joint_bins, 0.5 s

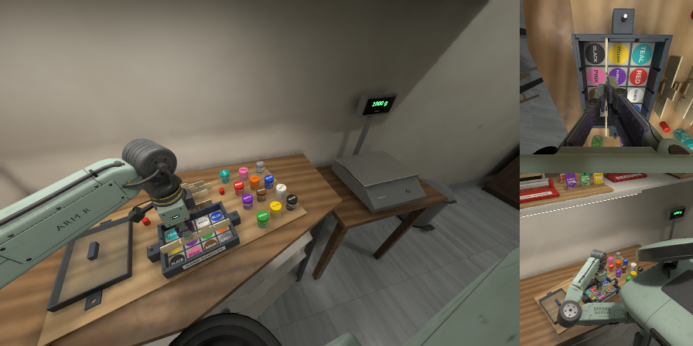R joints -73 102 72 131 -111 -95 26, 561 28 919, 0 0 -100, 100 5 0, 2. Torso joints 615. Base. Camera 232 -38 1354, 69 -34 -64, -44 -90 0

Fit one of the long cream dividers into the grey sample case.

128 124 144 134 142 137 128 1 128 128 128 128
